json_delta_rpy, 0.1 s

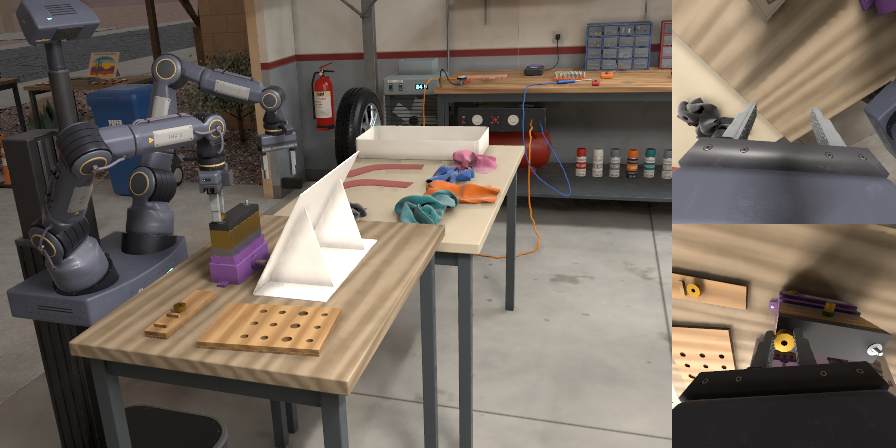R 412 -28 183, 0 0 -100, -25 97 0, 26. L 398 376 181, 0 0 -100, -71 -71 0, 74. Base. Camera 1300 -1497 723, -34 88 -33, 94 34 -6

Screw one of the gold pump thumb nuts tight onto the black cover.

{"right": {"position": {"x": -0.3, "y": 0.8, "z": 0.0}, "rotation": {"roll": 0.0, "pitch": 0.0, "yaw": -11.6}, "grip": 0.00}}
